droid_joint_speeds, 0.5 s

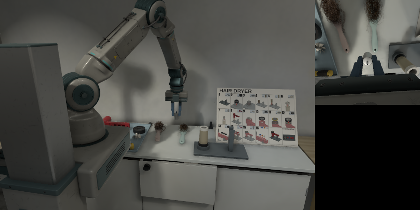R joints 45 44 20 101 -21 38 -15, 515 -263 160, 1 0 -100, 2 -100 0, 23. Torso joints 585. Base. Camera -568 -400 557, 93 20 -31, 21 -98 -2

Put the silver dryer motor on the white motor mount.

[0.41, 0.01, 0.03, -0.16, 0.03, 0.15, -0.45, 0.85, 0.000, 0.000, 0.000, 0.000]
